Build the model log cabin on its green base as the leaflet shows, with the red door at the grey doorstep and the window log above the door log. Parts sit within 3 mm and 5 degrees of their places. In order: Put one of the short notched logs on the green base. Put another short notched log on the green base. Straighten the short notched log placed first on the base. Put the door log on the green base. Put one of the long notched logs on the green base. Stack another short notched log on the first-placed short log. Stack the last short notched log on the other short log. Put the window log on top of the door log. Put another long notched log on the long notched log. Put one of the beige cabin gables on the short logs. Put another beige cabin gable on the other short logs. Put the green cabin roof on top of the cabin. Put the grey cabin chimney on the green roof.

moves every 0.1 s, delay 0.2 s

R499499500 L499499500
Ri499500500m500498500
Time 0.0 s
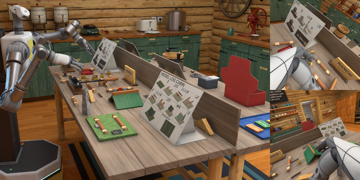C519 R401614700528565570594496466104t509490633i525612635m507613635r489613631e320652645 L409619852565562456482457412104t509510633i525388635m506387635r489387631e337596926

Ri497500500m499479498r500489501
Ri494500500m498453484r499455493
Ri493500499m500441458r499436468
Rm501457453r500445443
Rm502481466r501474448
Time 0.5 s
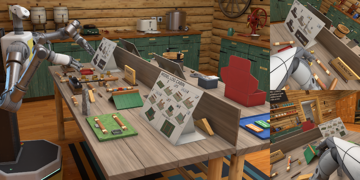C519 R401614700528565570594497466089t509490633i521612635m505578627r488584630e320652645 L409619852565562456482457412104t509510633i525388635m506387635r489387631e337596926

Rr501494475
Rm500499493r501499493
Rm500500495r501501497
hold
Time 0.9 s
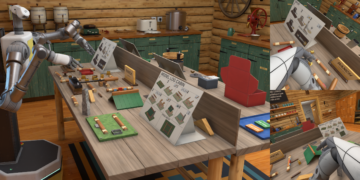C519 R401614700528565570594497466073t509490633i517612634m507547585r489543575e320652645 L409619852565562456482457412104t509510633i525388635m506387635r489387631e337596926

Rr500501498
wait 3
R499499502
R500498505503499500500
R502496511508498501500e506501502
R504493519513497503500e509501502
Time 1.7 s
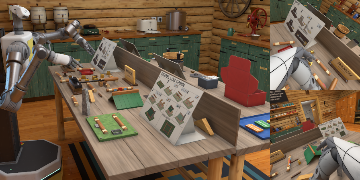C519 R401614700528565570594497466073t509490633i517612634m507547581r489544571e320652645 L409619852565562456482457412104t509510633i525388635m506387635r489387631e337596926

R505490526518496505500e514501504
R506487532523495507500e518503507
R507484538528494510500e520504508
R508479542533493514500e524504510
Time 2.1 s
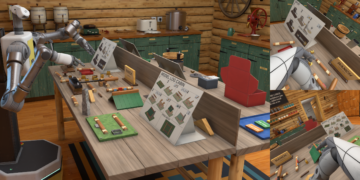C519 R403611708523554581595506470073t509490633i517612634m507547581r489544571e324653646 L409619852565562456482457412104t509510633i525388635m506387635r489387631e337596925

R508475544537492518500e527504512
R509472545540491524500e530504513
R511470545542489530500e532503515
R514469545543488536500e534502517
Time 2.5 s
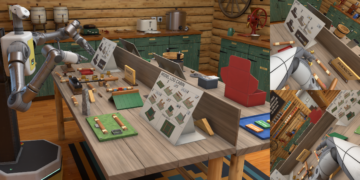C519 R406602725507516598593534488073t509490633i517612634m507547581r489544571e333654649 L409619852565562456482457412104t509510633i525388635m506387635r489387631e337596925

R518470544543487542500e536501519
R524474543541486549500e537499521
R530479544539484556500e538496522
R534484547538482562500e539494524
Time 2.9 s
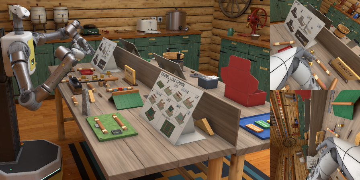C519 R411587743498458591564569533073t509490633i517612634m507547581r489544571e347654655 L409619852565562456482457412104t509510633i525388635m506387635r489387631e337596925

R534488550537478568500e539496528
R529490551537474571500e536499532
R523493550534473569500e531501534
R521500551530473568500e528503536
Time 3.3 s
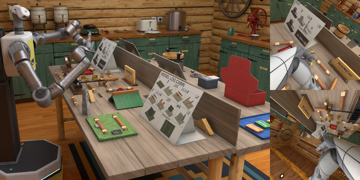C519 R426579761531427561487560579073t509490633i517612634m507547581r489544571e363652665 L409619852565562457482457412104t509510633i525388635m506387635r489387631e337596925

R523510556525473569500e527502538 L498499500
R532523566521475573500e529499543
R544534576516480577500
R551543582510487578500
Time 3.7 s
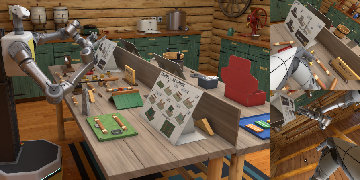C519 R438580782571456555433479571073t509490633i517612634m507547581r489544571e375652680 L409619852565562456482457412104t509510633i525388635m506387635r489387631e337596925

R548547582505493575500
R536549577501499569500
R522548570497503563500e528470556
R509546563494506558500e524467553
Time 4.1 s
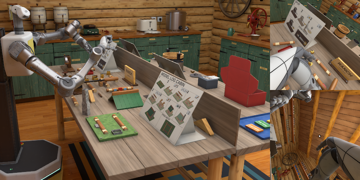C519 R458599815567527569482415550074t509490633i517612634m507547581r489544571e390646701 L409619853565562456482457412104t509510633i525388635m506387635r489387631e337596926

R499543554492509551500e519467549
R492540546490511545500e514468547
R488534536489513539500e511468543
R485528527489513532500e507473538
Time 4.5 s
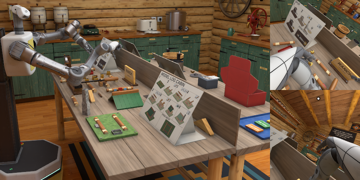C519 R463621842528572563552433553074t509490633i517612634m507547581r489544571e399634723 L409619853565562456482457412104t509510633i525388635m506387635r489387631e337595926

R485523519490513526500e505476533
R486518514490511521500e503477528
R488513510491510516500e501481524
R490508506493507511500e500486518
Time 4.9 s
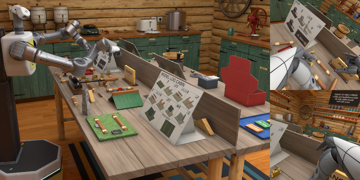C519 R456635854499587549584474548074t509490633i517612634m507547581r489544571e403623738 L409619853565562456482457412104t509510633i525388635m506387635r489387631e337596926

R493505503496505506500e500491512
R497501500498503503500e500495507
hold
hold
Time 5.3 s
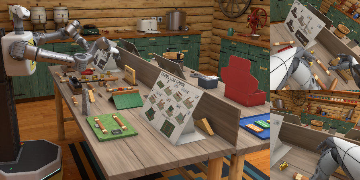C519 R452640858488590542592494539074t509490633i517612634m507547581r489544571e403618744 L409619853565562456482457412104t509510633i525388635m506387635r489387631e337595926

hold
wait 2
R498499498
R498498497
hold
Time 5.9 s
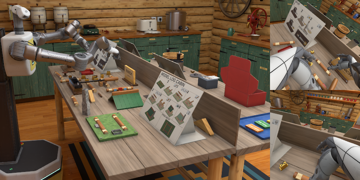C519 R452640858488590541592495538074t509490633i517612634m507547581r489544571e403617745 L409619853565562456482457412104t509510633i525388635m506387635r489387631e337596926

hold
hold
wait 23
R499507499t501505501i500492502 L495499502
R499517499t501508501i499488502 L489498505
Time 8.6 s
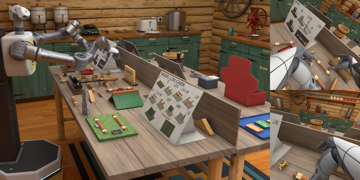C519 R452640857488590541592495539074t509490633i517612634m507547581r489544571e403617745 L409619853565562456482457412104t509510633i525388635m506387635r489387631e337596926

R498533499t502511500i500486501 L481497510
R498544499t502510500i500488500 L475496514
R498550499t502510500i500490500 L472496516
R499550499t502510500i500490500e490525502 L472496516
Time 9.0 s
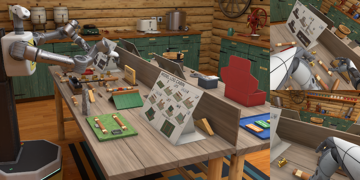C519 R452649857488590541592495539057t510500634i516599636m507547581r489544571e402622744 L404619856565562456482457412104t509510633i525388635m506387635r489387631e332594928

R499539498t502511500i500490500 L478497512
R499526498t502511500i500489500 L485498507
R499512499t502511500i500489500 L493499502
R500504499500500500500t502509500i500495500 L497499500
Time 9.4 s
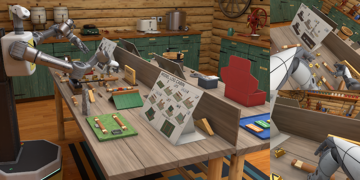C519 R452667857488590541592495539038t512512634i517586636m507547581r489544571e398632744 L394618862565562456482457412104t509510633i525388635m506387635r489387631e317589933

Rt501508500i499495500
Rt499500500i500495499 L499499499
Rt500511498i502482496m500500497r500500498
Rt500499500i500499500m500501500r501500500
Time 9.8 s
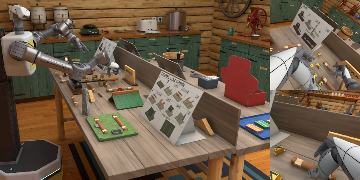C519 R452670857487590541592495539023t514523634i516578636m507547580r489544571e397634745 L393618863565562456482457412104t509510633i525388635m506387635r489387631e314588934

Ri500502501m500500501r500500501
Rt500498501i499509502m500500502r500500501 L499498498
hold
Ri499502500
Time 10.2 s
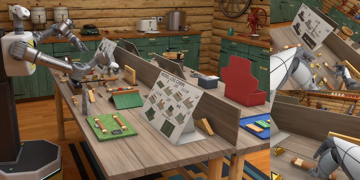C519 R452670857487590541592495539020t514524634i517574635m507547580r490543571e397634745 L393618863565562456482457412104t509510633i525388635m506387635r489387631e314588934

hold
hold
R499503498
R498508498
R498514498
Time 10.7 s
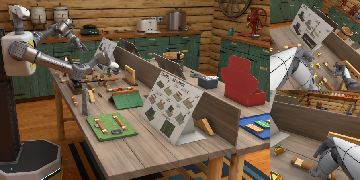C519 R452670857487590541592495539020t514525634i516576636m507547581r489544571e397634745 L393617863565562456482457412104t509510633i525388635m506387635r489387631e315588934

R499516499t500502500i500498500
R499516498t501505500i500495500
R499511498i500495500
R498505499t501504500i500494500
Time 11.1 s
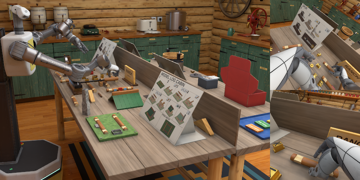C519 R452676857487590541592495539019t515526634i516575636m507547580r489544571e396636745 L393617863565562456482457412104t509510633i525388635m506387635r489387631e315588934

Rt501504500i500494500
Ri500494500
Rt500501500i500496499
Rt500508498i501490497m500500498r500500498
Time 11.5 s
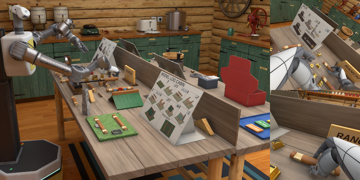C519 R452678857487590541592495539011t515531634i516570636m507547580r489544571e395638745 L393617863565562456482457412104t509510633i525388635m506387635r489387631e315588934

Rt501515496i502485495m500500496r500500497
R499498499t502518494i503484494r500500497
R499491499t502519494i503483494m500500497r500500497
R499481498t502518495m500500497r500500497
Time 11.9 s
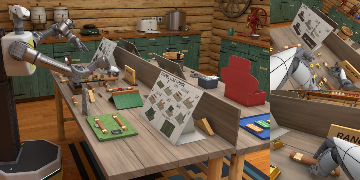C519 R451678857487590541592495539010t515531634i516568635m507547578r489544569e395638745 L393618863565562456482457412104t509510633i525388635m506387635r489387631e315588934

R500467495t501517495m500500497r500500497
R500456490500501499500t501517495m500500497r500500497e511479490
R501453478500504499500t501518495m500500497r500501497e512480480
R501458465500506499500t501518495m500500497r500501497e510487470
